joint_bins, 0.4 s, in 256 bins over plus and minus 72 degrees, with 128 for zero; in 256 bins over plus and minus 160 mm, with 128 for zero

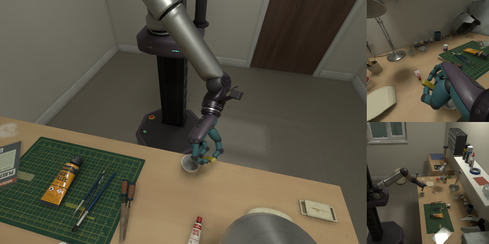R joints -11 62 39 93 58 -59 2, 621 315 143, 49 45 -74, 69 -72 2, 9, tips 18 30 107, 18 63 108, 6 45 62, -10 43 56, -22 42 51. Torso joints 706. Camera 928 297 632, -66 -14 -73, -23 97 1

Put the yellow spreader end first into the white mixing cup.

131 128 127 132 121 127 138 0 128 128 128 128 128 128 128 128 128 128 128 128 128 128 128 128
